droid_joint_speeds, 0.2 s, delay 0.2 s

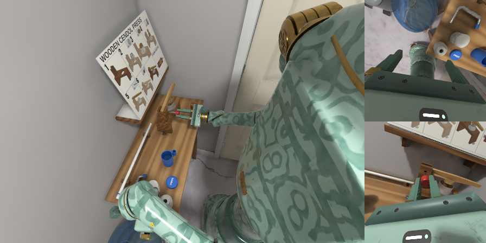R joints -17 3 25 74 -35 42 -10, 362 -421 961, 99 -16 0, -13 -86 49, 20. L joints 21 -5 -28 82 51 -128 75, 407 61 979, 0 0 -100, 0 -100 0, 110. Torso joints 555. Base. Camera 273 158 1620, 8 -62 -78, -100 -7 -5

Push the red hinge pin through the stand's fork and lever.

[0.07, 0.02, -0.01, -0.06, 0.00, -0.02, 0.01, 1.00, 0.00, 0.00, 0.00, 0.00, 0.00, 0.00, 0.00, 0.00, 0.000, 0.000, 0.000, 0.00]
